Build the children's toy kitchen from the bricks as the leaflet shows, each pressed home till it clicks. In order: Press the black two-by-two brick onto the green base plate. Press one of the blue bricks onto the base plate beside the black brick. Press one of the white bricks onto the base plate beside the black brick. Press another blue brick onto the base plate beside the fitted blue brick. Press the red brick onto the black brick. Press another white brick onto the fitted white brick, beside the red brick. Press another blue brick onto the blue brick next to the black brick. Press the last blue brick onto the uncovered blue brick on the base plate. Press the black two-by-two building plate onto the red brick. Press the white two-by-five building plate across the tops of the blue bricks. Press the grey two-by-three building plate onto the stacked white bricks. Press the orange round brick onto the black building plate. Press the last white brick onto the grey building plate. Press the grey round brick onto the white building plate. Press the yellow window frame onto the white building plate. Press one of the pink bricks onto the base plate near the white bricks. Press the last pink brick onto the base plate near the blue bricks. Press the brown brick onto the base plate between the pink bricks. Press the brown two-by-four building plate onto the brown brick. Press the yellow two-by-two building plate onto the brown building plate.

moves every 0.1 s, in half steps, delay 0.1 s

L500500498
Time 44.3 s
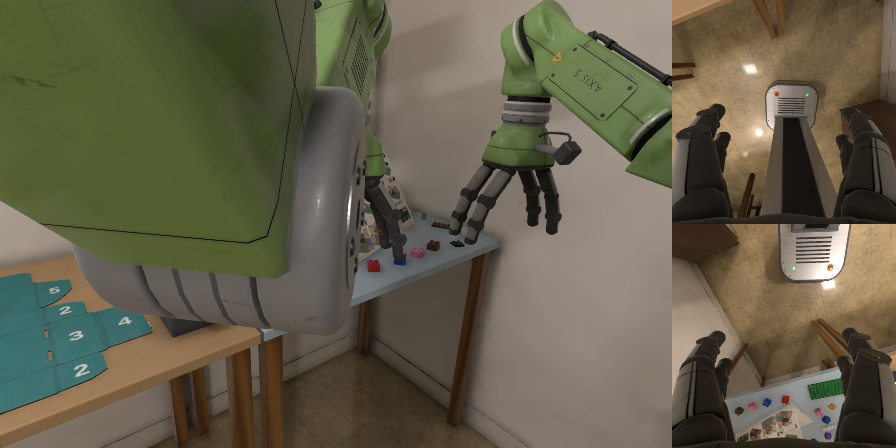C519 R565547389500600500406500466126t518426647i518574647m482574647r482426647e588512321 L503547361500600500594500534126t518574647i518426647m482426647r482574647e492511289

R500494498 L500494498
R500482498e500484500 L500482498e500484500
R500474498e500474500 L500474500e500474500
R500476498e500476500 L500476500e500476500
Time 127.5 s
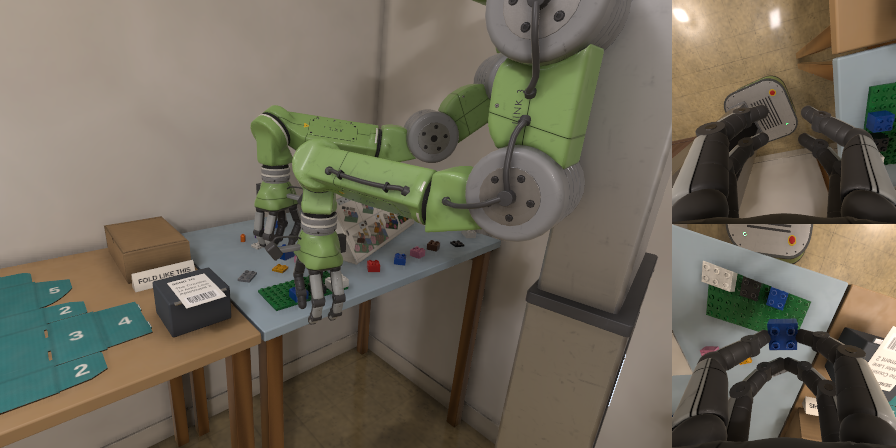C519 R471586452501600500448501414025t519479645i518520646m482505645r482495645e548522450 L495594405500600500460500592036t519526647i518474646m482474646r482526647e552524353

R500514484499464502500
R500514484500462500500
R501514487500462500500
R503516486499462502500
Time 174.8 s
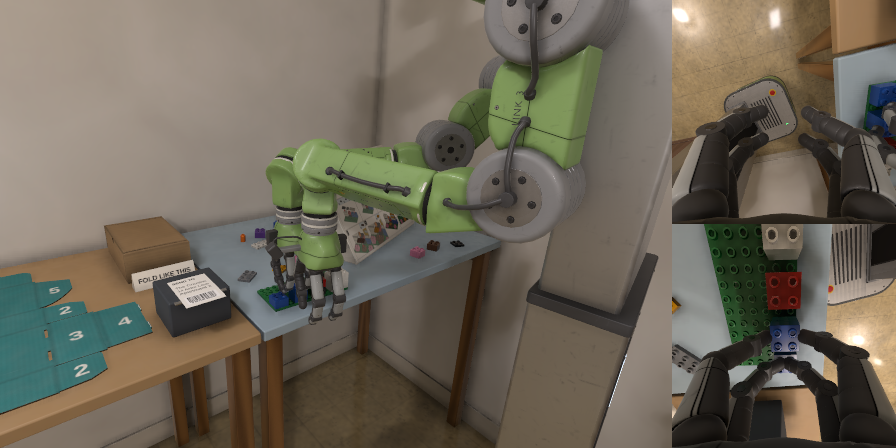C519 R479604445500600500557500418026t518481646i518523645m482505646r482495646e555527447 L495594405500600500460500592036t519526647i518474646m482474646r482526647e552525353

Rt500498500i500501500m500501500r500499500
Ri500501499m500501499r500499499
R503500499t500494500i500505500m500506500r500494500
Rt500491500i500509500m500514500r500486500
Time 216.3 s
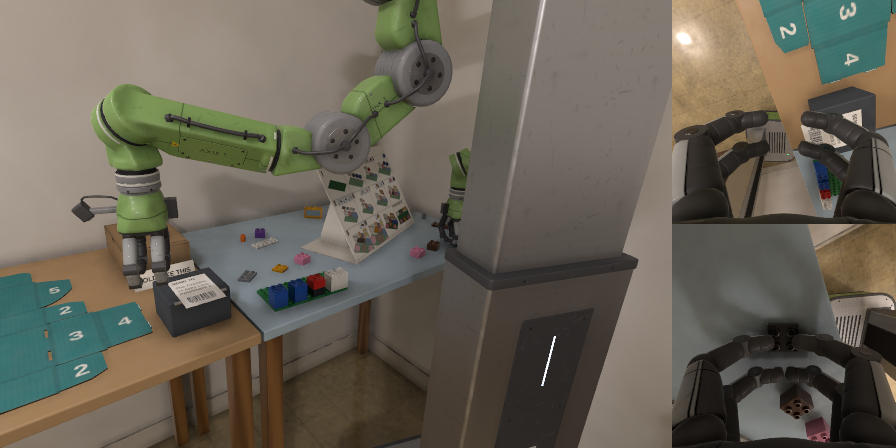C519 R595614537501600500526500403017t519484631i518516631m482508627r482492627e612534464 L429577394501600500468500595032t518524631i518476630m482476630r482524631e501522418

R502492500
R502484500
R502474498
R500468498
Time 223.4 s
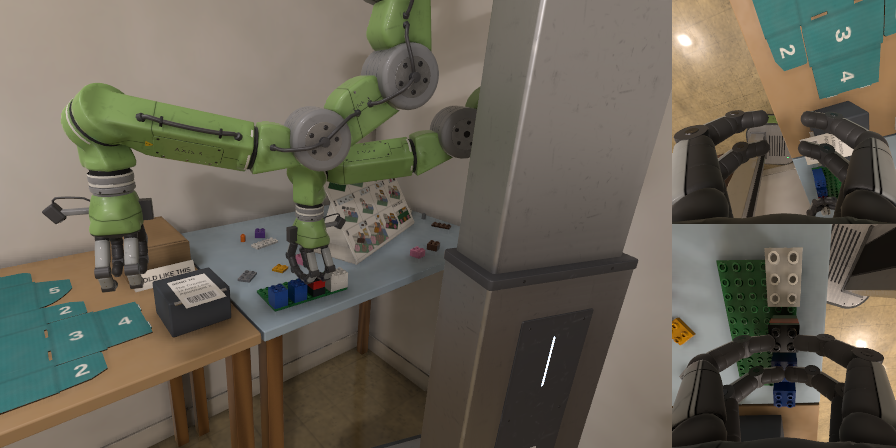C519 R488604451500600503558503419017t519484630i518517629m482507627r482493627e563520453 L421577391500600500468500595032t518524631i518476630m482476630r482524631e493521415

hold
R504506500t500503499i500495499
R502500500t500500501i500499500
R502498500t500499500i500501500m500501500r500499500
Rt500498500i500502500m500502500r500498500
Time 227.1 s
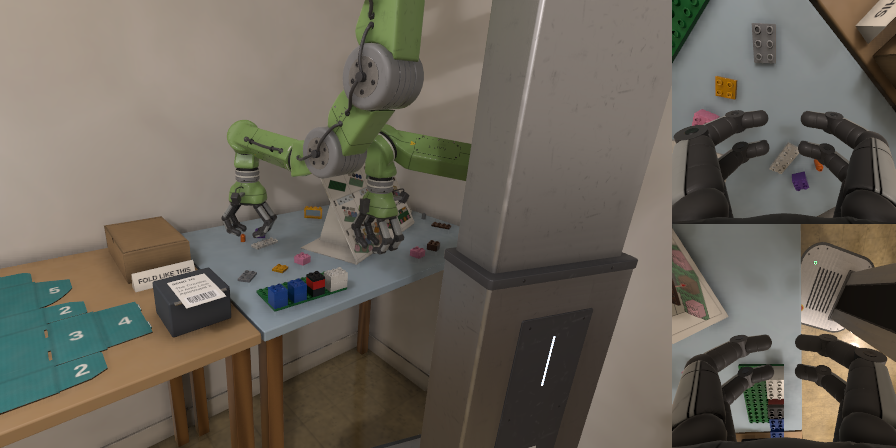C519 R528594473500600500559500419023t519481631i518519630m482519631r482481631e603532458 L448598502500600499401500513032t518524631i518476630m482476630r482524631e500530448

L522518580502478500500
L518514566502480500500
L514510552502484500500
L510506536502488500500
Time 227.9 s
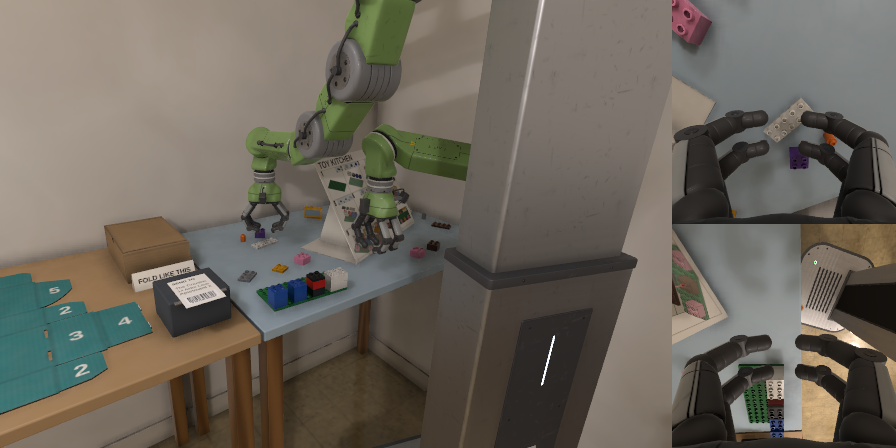C519 R528594473500600500559500419023t519481631i518519630m482519631r482481631e603532458 L453603523500600500400500493032t518524631i518476630m482476630r482524631e495525461

hold
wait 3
L502504498
L502510498
L502522500
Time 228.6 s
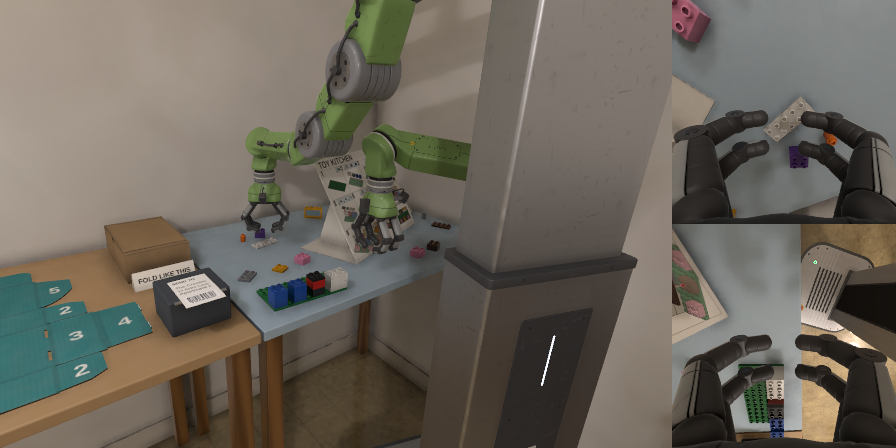C519 R528594473500600500559500419023t519481631i518519630m482519631r482481631e603532458 L453604523500600500400500493032t518524631i518476630m482476630r482524631e495525461

L502532500500500502500
L502534500
L502532498
L502524498
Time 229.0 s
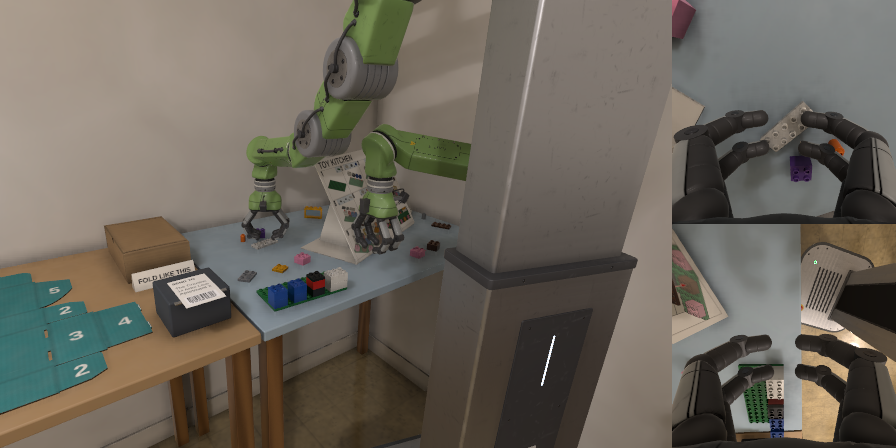C519 R528594473500600500559500419023t519481631i518519630m482519631r482481631e603532458 L453610523500600500400500493032t518524631i518476630m482476630r482524631e494524463

L502514498
L502506500
hold
L504502498t500501501
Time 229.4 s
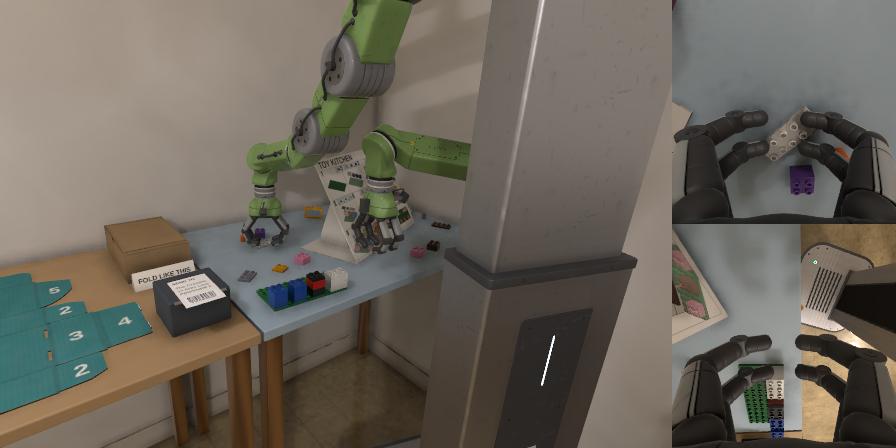C519 R528594473500600500559500419023t519481631i518519630m482519631r482481631e603532458 L452614524499600500400499493031t519523630i518476630m482476630r482524631e493523464

hold
Lt500498501i500503500m500503500r500497500
Lt500496501i500505500m500505500r500495500
Lr500495500
Lt500497501i500505500m500502500r500495500
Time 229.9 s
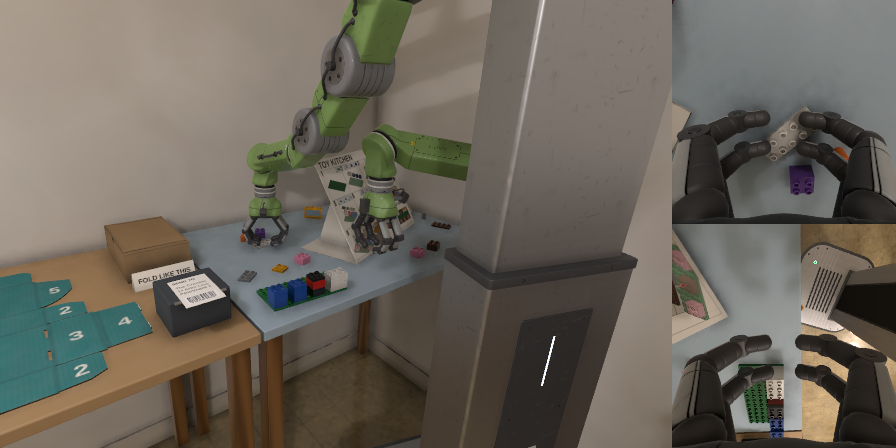C519 R528594473500600500559500419023t519481631i518519630m482519631r482481631e603532458 L452614524499600500400499493025t519521630i518479630m482479631r482521631e493524464

Lt500498501m500500499r500499500
Lt500498501
Lt500502500m500501499r500498499
Lt500501500i500503499m500505499r500495498
Lt500499499i500506497m500508497r500492496
Lt500497499i500507496m500510496r500490495
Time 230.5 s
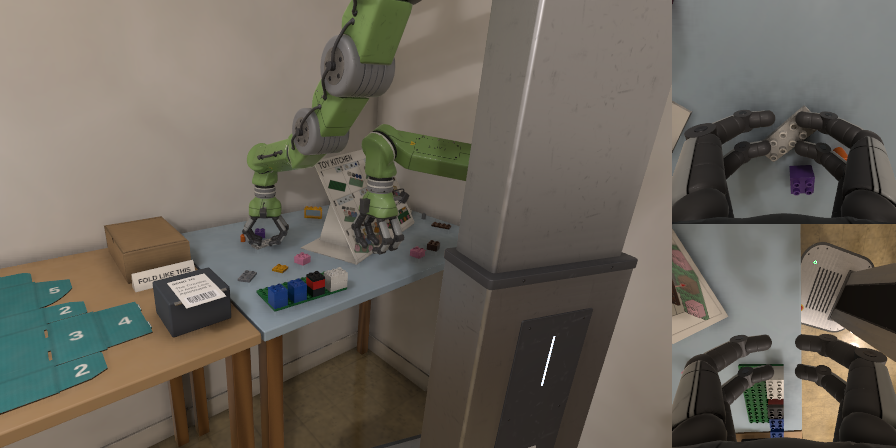C519 R528594473500600500559500419023t519481631i518519630m482519631r482481631e603532458 L452614524499600500400499493019t518519629i518484630m482479630r482520631e493524464

hold
Li500503499
Li500501500
L504494498
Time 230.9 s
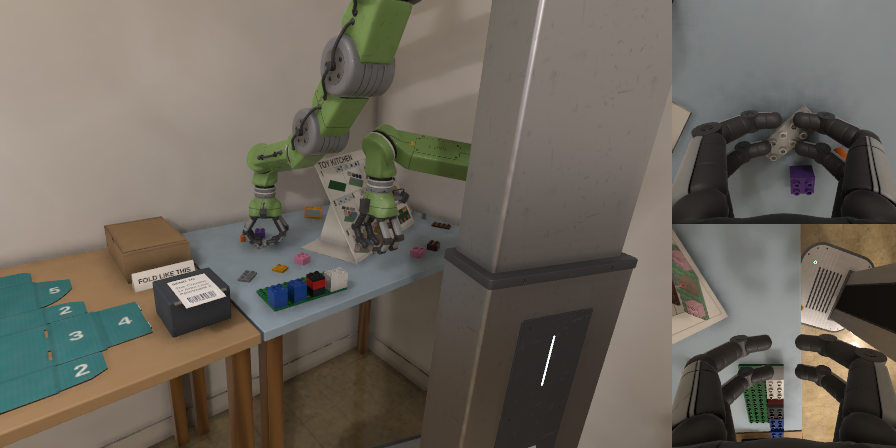C519 R528594473500600500559500419023t519481631i518519630m482519631r482481631e603532458 L452614524499600500400499493009t518516628i518490627m482479631r482520631e493524464

L504488498
L502476498
L502468498
L502466498
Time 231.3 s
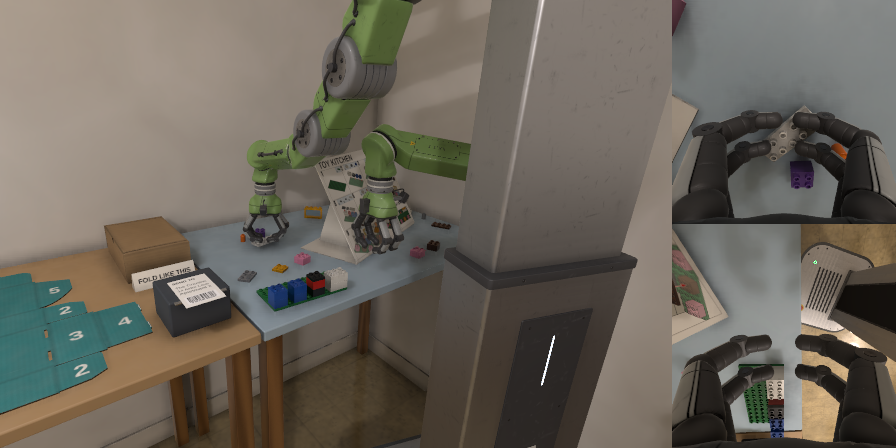C519 R528594473500600500559500419023t519481631i518519630m482519631r482481631e603532458 L452611524500600500400500493009t518516628i518490627m482479631r482520631e494524463

L502468498
L500476500
L502484500
hold
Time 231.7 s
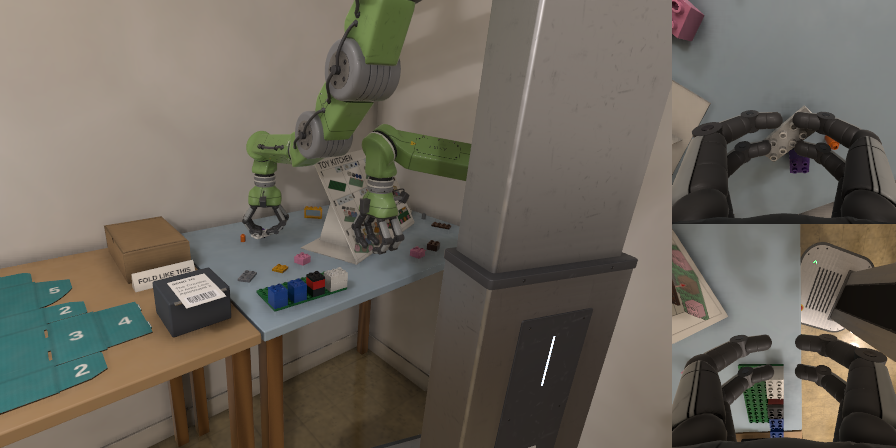C519 R528594473500600500559500419023t519481631i518519630m482519631r482481631e603532458 L452606523500600500400500493009t518516628i518490627m482479631r482520631e495525461

hold
hold
L502498498
L500496496
L498490492
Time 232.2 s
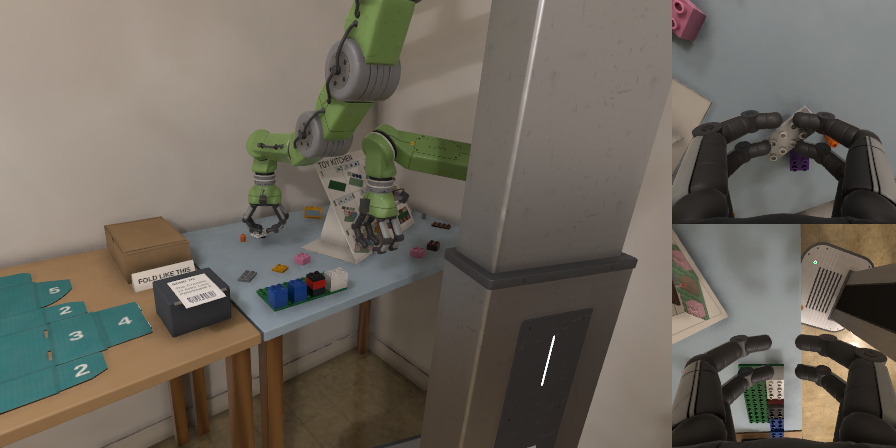C519 R528594473500600500559500419023t519481631i518519630m482519631r482481631e603532458 L452605523500600500400500493009t518516628i518490627m482479631r482520631e495525461

L494482484
L488474476
L486460464
L486450448
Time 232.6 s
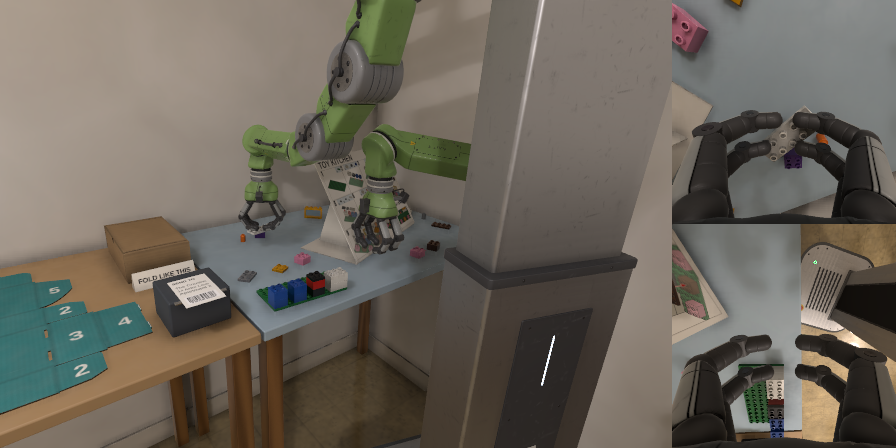C519 R528594473500600500559500419023t519481631i518519630m482519631r482481631e603532458 L450601520500600500400500493009t518516628i518490627m482479631r482520631e496526459

L496442440
L512436438
L528438444
L538444456
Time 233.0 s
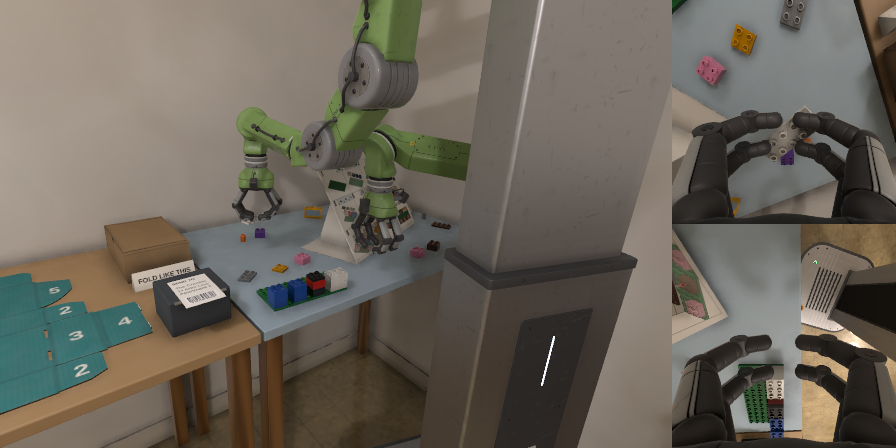C519 R528594473500600500559500419023t519481631i518519630m482519631r482481631e603532458 L450588507499600501400499493009t518516628i518490627m482479631r482520631e500528449

L540452468
L536460478
L528472486
L522482492
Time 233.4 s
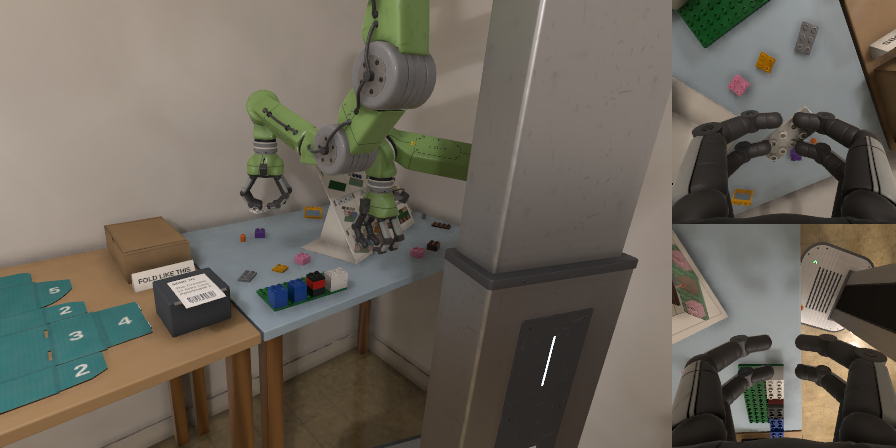C519 R528594473500600500559500419023t519481631i518519630m482519631r482481631e603532458 L458579501499600501400499493009t518516628i518490627m482479631r482520631e506529442

L514488496
L508494496
hold
hold
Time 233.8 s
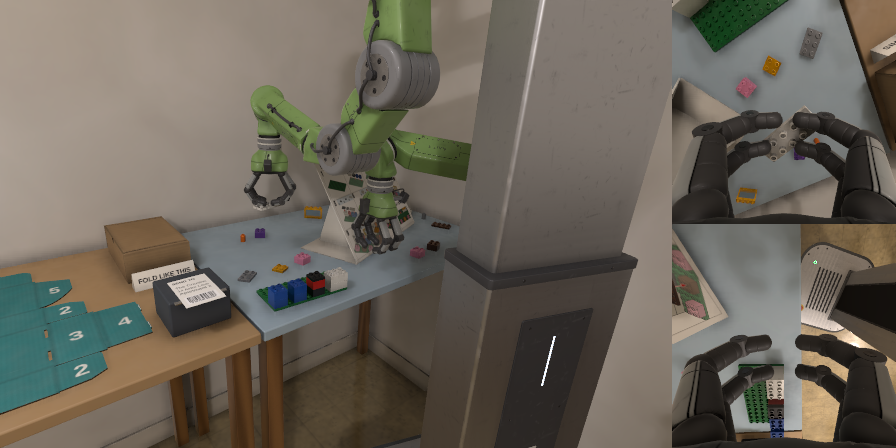C519 R528594473500600500559500419023t519481631i518519630m482519631r482481631e603532458 L460577500500600500400500493009t518516628i518490627m482479631r482520631e508529441

hold
B499500503
B498500513
B495499528
B493498542
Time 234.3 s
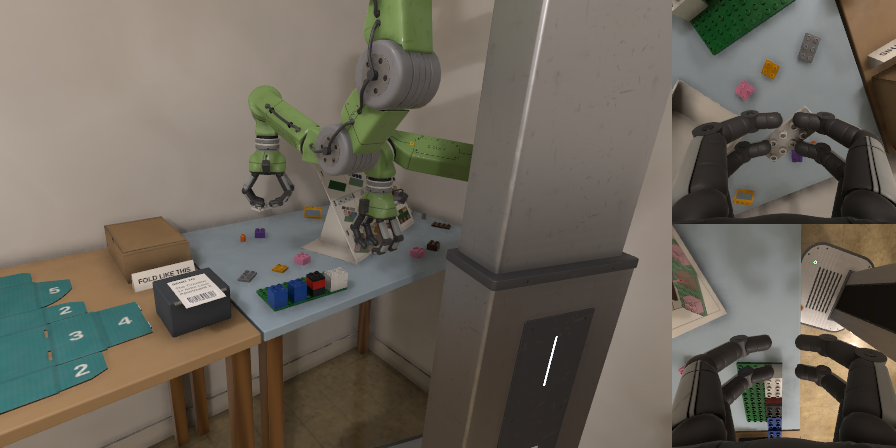C519 R527594471500600500561500420023t519481631i518519630m482519631r482481631e603532458 L458577497500600500400500490009t518516628i518490627m482479631r482520631e507529439

B491498554
B489498563
B487498569
B487497573
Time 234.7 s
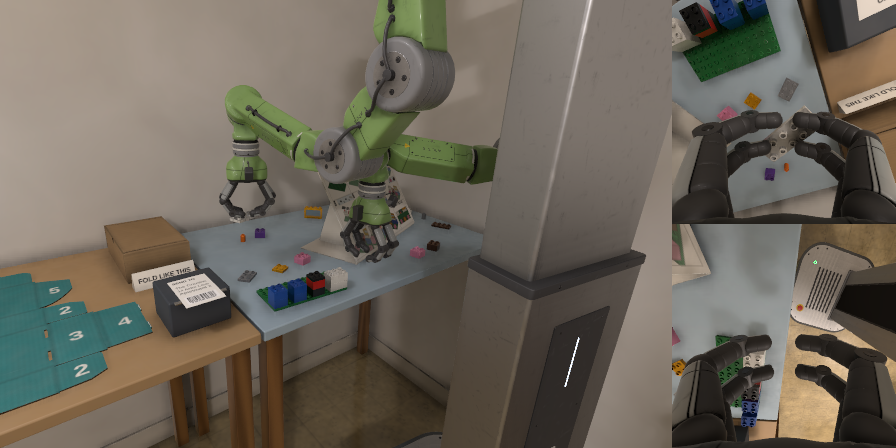C519 R520594457500600500575500434023t519481631i518519630m482519631r482481631e598532459 L448577468500600500404500471009t518516628i518490627m482479631r482520631e508529421

B488497573
B488497570
B489498564
B491498554
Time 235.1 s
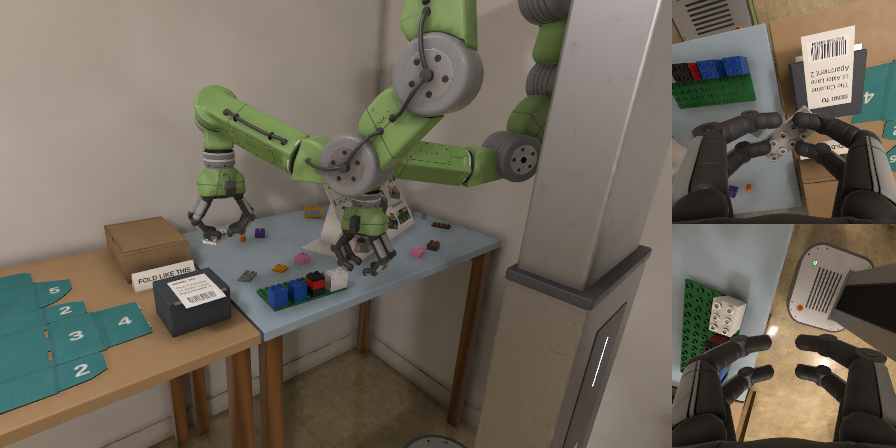C519 R517594442500600500586500449023t519481631i518519630m482519631r482481631e593532459 L444577440500600500411500454009t518516628i518490627m482479631r482520631e511529407

B493499543
B495499530
R502500501 B497500515
hold
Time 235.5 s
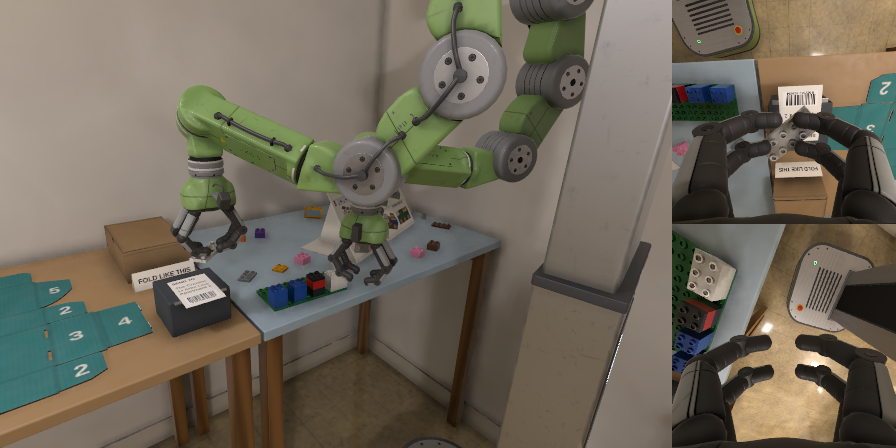C519 R517594432500600500592500460023t519481631i518519630m482519631r482481631e589532458 L445577421500600500418500443009t518516628i518490627m482479631r482520631e516529395

hold
hold
hold
hold
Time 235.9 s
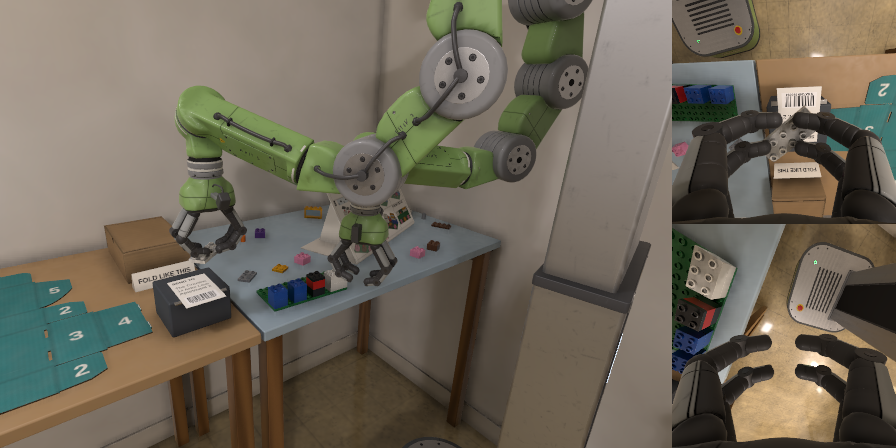C519 R516594433500600500592500460023t519481631i518519630m482519631r482481631e589532458 L444577422500600500417500444009t518516628i518490627m482479631r482520631e515529395

hold
hold
hold
hold
R499498506500502500500
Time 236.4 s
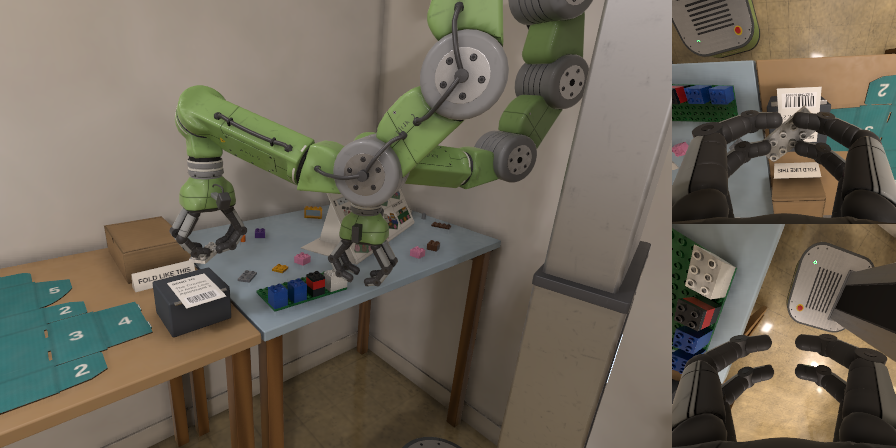C519 R517594433500600500592500460023t519481631i518519630m482519631r482481631e590532458 L445577422500600500417500444009t518516628i518490627m482479631r482520631e515529395

R495496513500506500500
R488494525500512500500
R482492538500516500500
R474490552500522500500
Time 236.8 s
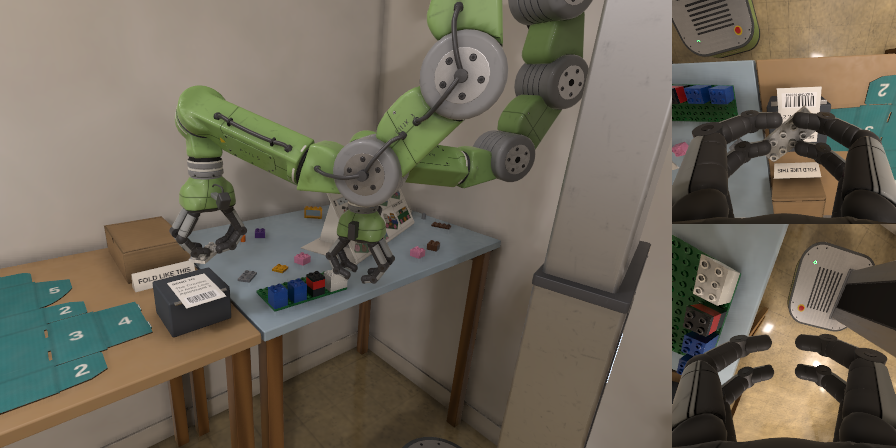C519 R515594435500600500589500455023t519481631i518519630m482519631r482481631e589532458 L445577422500600500417500444009t518516628i518490627m482479631r482520631e515529395

R467486564502528501500
R462484573502532501500
R462484577500534500500
R460484576500534500500
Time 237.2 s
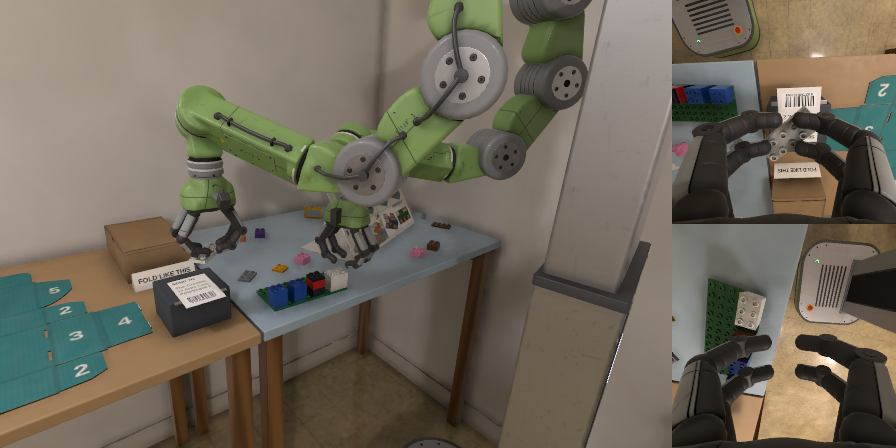C519 R506591451500600500577500436023t519481631i518519630m482519631r482481631e582531460 L445577422500600500417500444009t518516628i518490627m482479631r482520631e516529395

R460484576502534501500
R460484576502534501500
R463482575502534501500
R464484569502532501500
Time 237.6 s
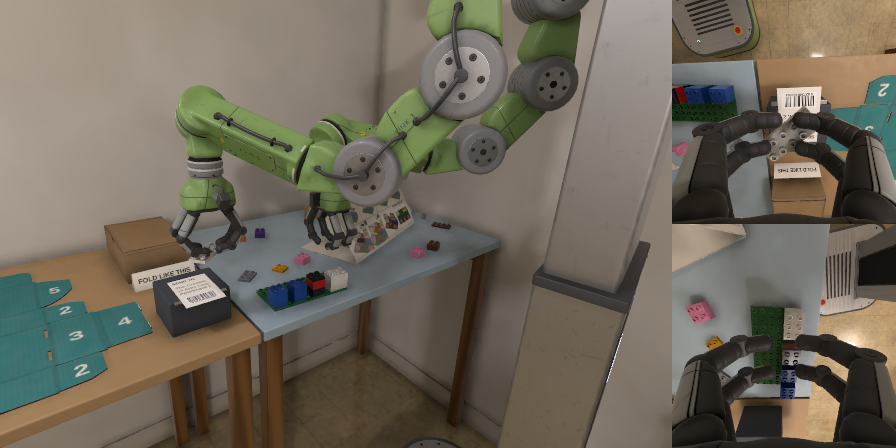C519 R497587467500600500558499419023t519481631i518519630m482519631r482481631e573529464 L445577422500600500417500444009t518516628i518490627m482479631r482520631e516529395

R469486561502528501500
R475488550502522501500
R481490540502516501500
R488492528502512501500
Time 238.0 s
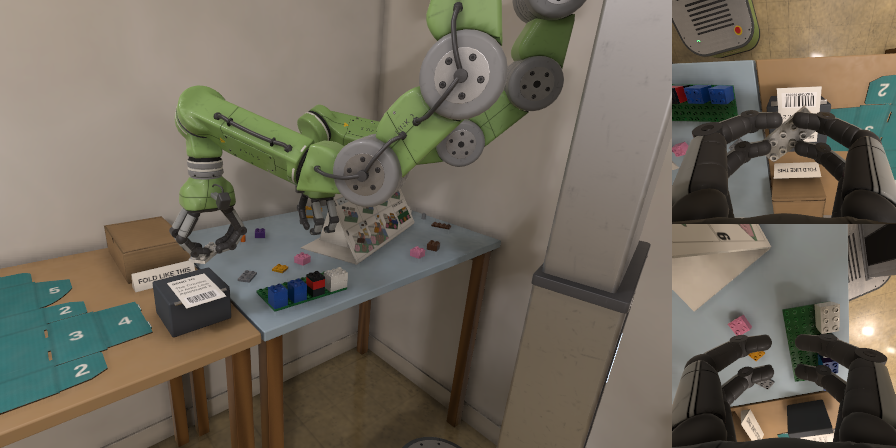C519 R490585480500600500541500409023t519481631i518519630m482519631r482481631e566526467 L444577422500600500417500444009t518516628i518490627m482479631r482520631e516529395

R493494517500508500500
R498498508500504500500
R501498503
R502498501
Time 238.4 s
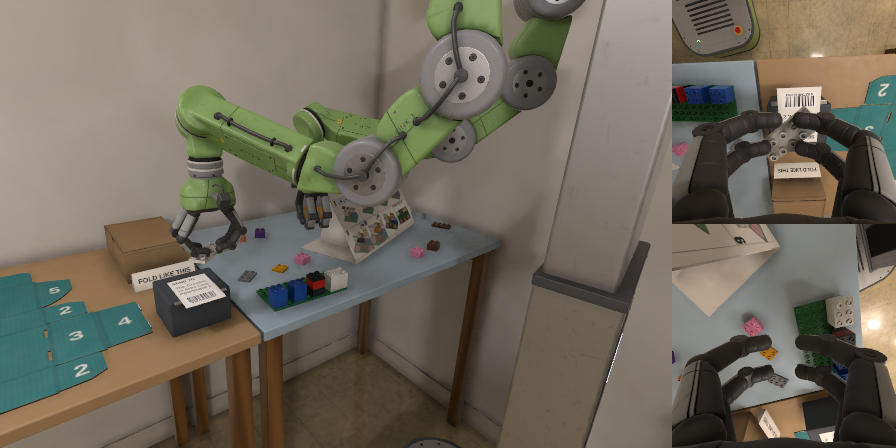C519 R488584483500600500536500407022t519481631i518519630m482519631r482481631e564525468 L445577422500600500417500444009t518516628i518490627m482479631r482520631e516529395

hold
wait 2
B502499503
B506495513
B513489528
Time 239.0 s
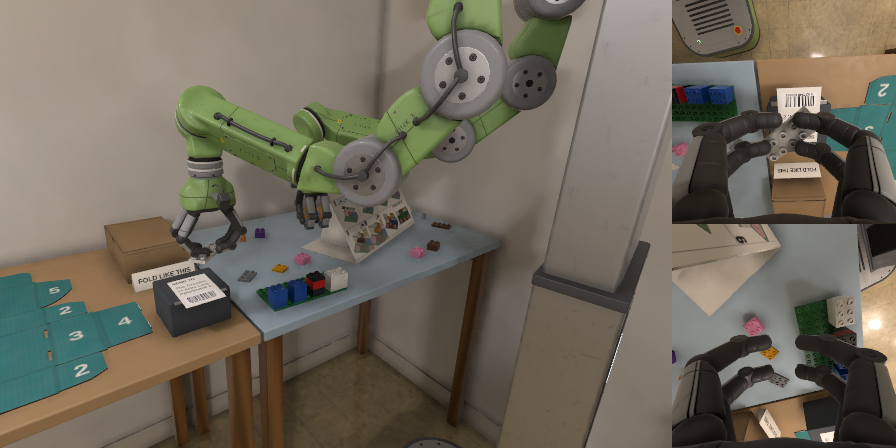C519 R488584483500600500537500407022t519481631i518519630m482519631r482481631e563525469 L444577421500600500418500443009t518516628i518490627m482479631r482520631e516529395

B520483543
B526479554
B531477563
B534475569
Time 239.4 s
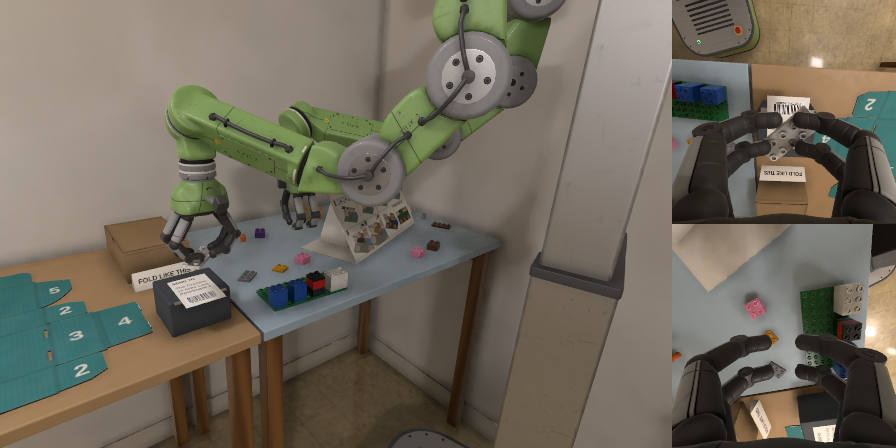C519 R477584481500600500550500413023t519481631i518519630m482519631r482481631e551525479 L442577414500600500426500432009t518516628i518490627m482479631r482520631e516529398

B535473572
B535473572
B533475569
B530478562
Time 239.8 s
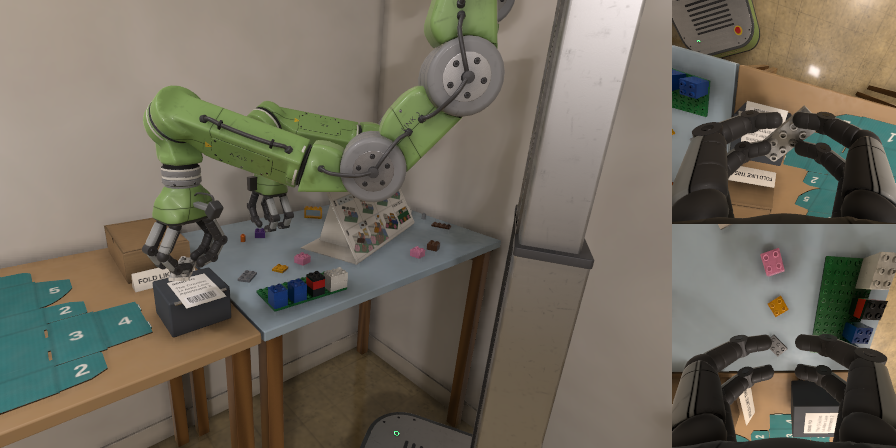C519 R459584476500600500567500426023t519481631i518519630m482519631r482481631e533525489 L440577403500600500443500418009t518516628i518490627m482479631r482520631e516529403

B525481552
B519485541
B512490527
B506495513
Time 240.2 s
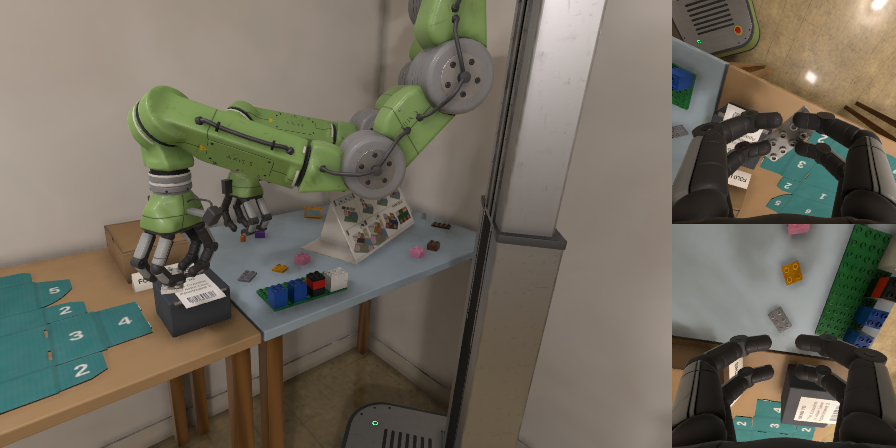C519 R448585469500600500577500436022t519481631i518519630m482519631r482481631e521525493 L440577394500600500455500410009t518516628i518490627m482479631r482520631e516529405

hold
hold
hold
hold
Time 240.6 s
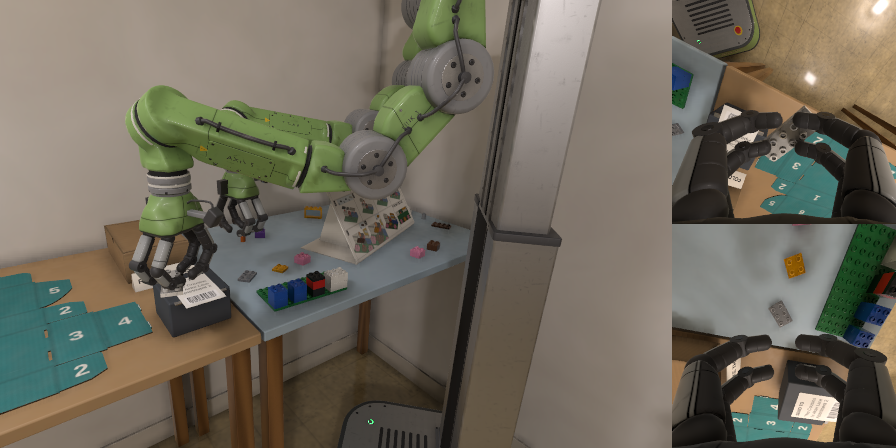C519 R448584468500600500578500437022t519481631i518519630m482519631r482481631e521525493 L441577393500600500457500410009t518516628i518490627m482479631r482520631e516529405

hold
hold
hold
hold
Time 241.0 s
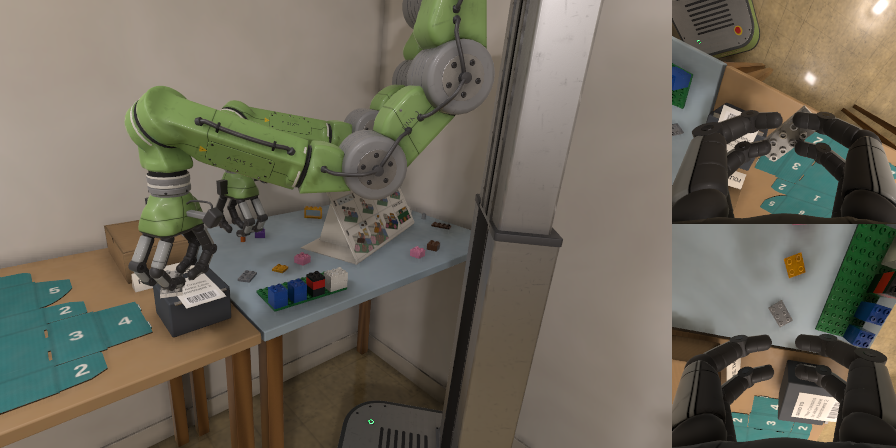C519 R447584468500600500578500437022t519481631i518519630m482519631r482481631e520525493 L440577393500600500456500410009t518516628i518490627m482479631r482520631e515529405

hold
hold
hold
hold
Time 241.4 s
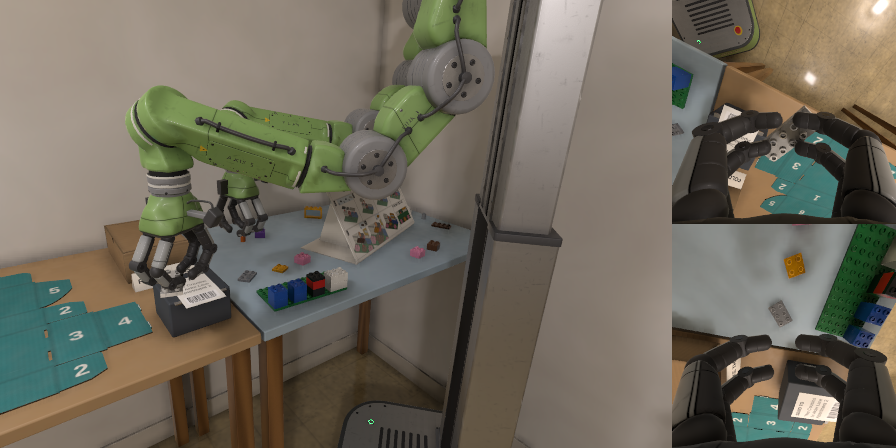C519 R448584468500600500578500437022t519481631i518519630m482519631r482481631e521525493 L440577393500600500457500410009t518516628i518490627m482479631r482520631e515529405

R502498508500502500500 L503500505500502500500
R503496517500506500500 L508500509500506500500
R505494529500512500500 L516502516500512500500
R507494544500516500500 L523504524500518500500
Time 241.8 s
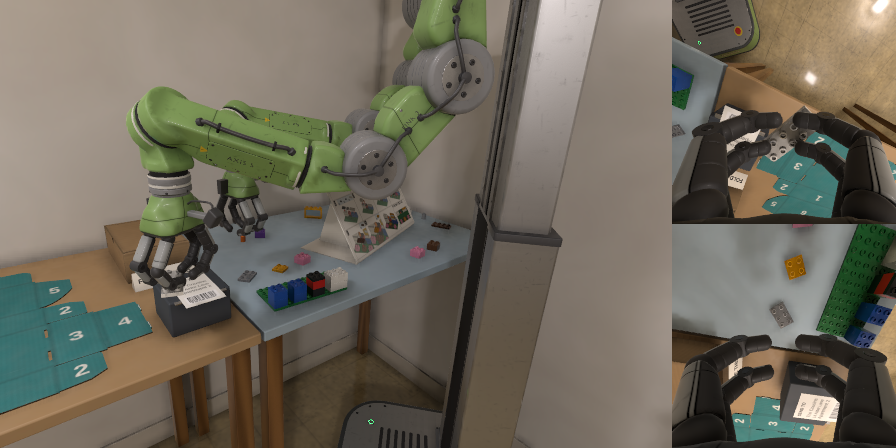C519 R447584470500600500576500435022t519481631i518519630m482519631r482481631e521525494 L441577394500600500454500411009t518516628i518490627m482479631r482520631e517529405

R509492560500522500500 L526506533500526500500
R509490573500528500500 L528510541500530500500
R510488582500532500500 L524514551500534500500
R510488586500534500500 L522516559500536500500
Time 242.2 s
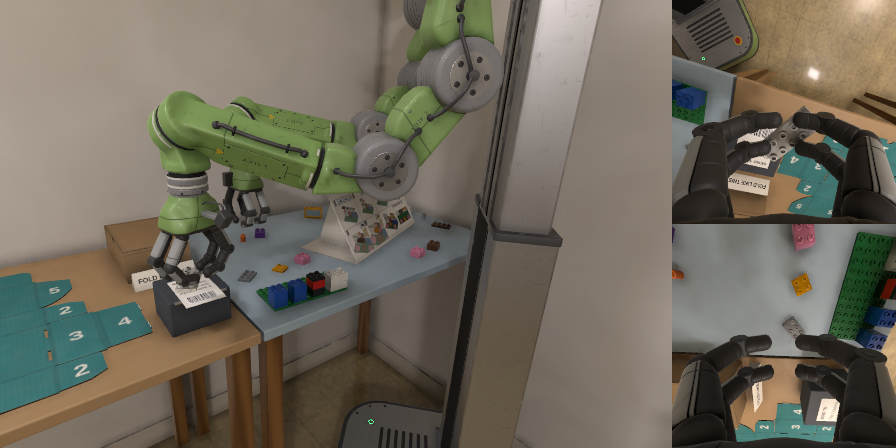C519 R449582484500600500563500422023t519481631i518519630m482519631r482481631e525527500 L446579402500600500437500422009t518516628i518490627m482479631r482520631e523530407

R508488587500534500500 L527514563500536500500
R510488586502534499500 L537512561501534502500
R510486586503534501500 L549508546503536501500
R511488584503534501500 L556504530502536499500
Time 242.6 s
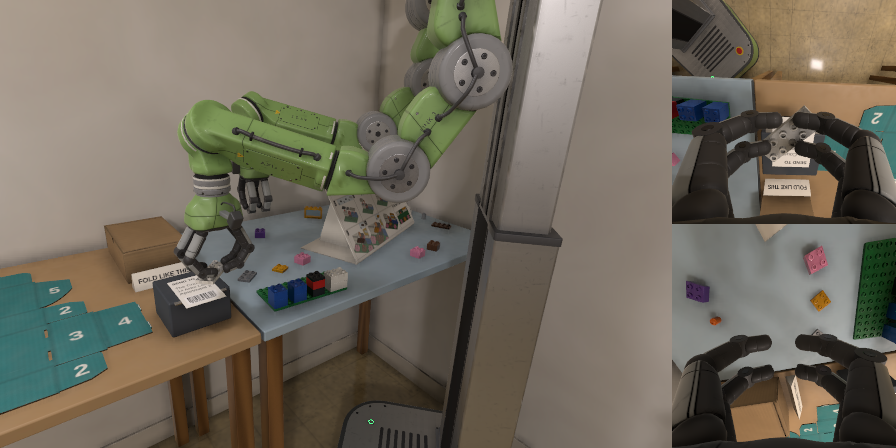C519 R450580503500600500541500409022t519481631i518519630m482519631r482481631e527527505 L452583415499600499419499442009t518516628i518490627m482479631r482520631e530531409

R510488577500532500500 L553506525500536500500
R507490569500528500500 L546508529500536500500
R505492557502522499500 L540508534502536499500
R504494544502518499500 L537510541502536499500
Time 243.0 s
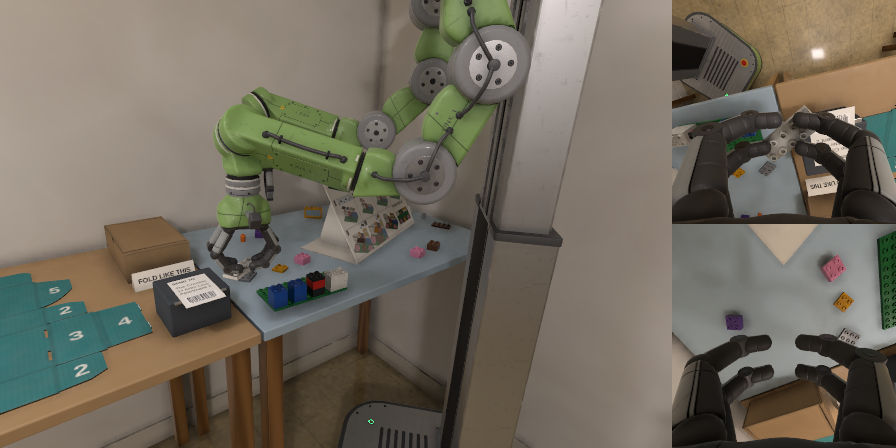C519 R452578518500600499521499402022t519481631i518519630m482519631r482481631e527527508 L462584420499600499407499463009t518516628i518490627m482479631r482520631e538531408

R503494530502512499500 L538512543500534500500
R504496519500508500500 L539510544500534500500
R503496510 L538494543502536499500
L537478541502534499500
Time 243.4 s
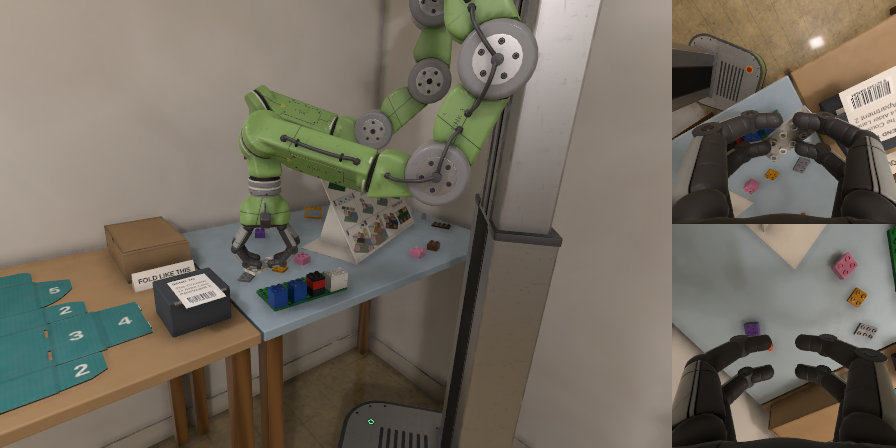C519 R452577525500600500511500401022t519481631i518519630m482519631r482481631e527527510 L470586430499600499401499489009t518516628i518490627m482479631r482520631e543531406

L533484537502530499500
L530506531502526499500
R502500499 L520540523500518500500
L512566514500512500500
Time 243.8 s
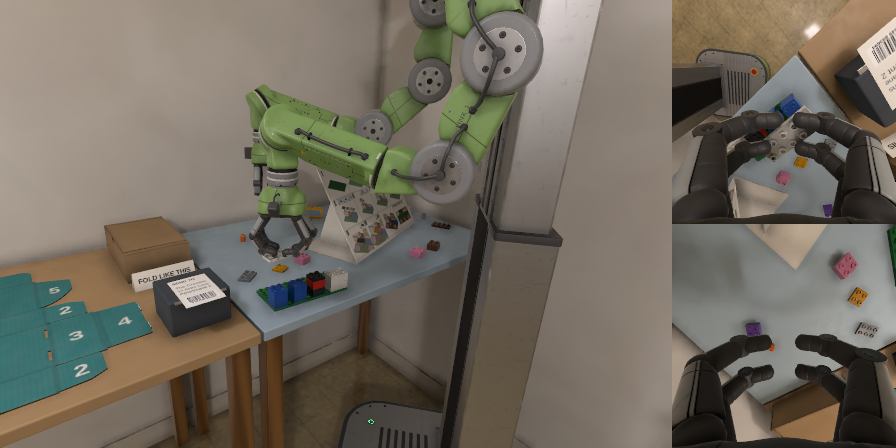C519 R452576525500600500511500401022t519481631i518519630m482519631r482481631e527527511 L477585439500600500401500514009t518516628i518490627m482479631r482520631e545530403

L508568507
L506556503503504501500
L505538501
L503522501
